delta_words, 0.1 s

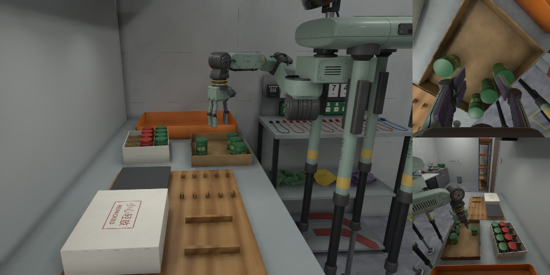R 51 305 1205, -1 100 0, 77 0 64, 57. Base. Camera 440, 0 30 95, 100 1 0

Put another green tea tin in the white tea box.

R right 51 down 6 away 16 cw 2
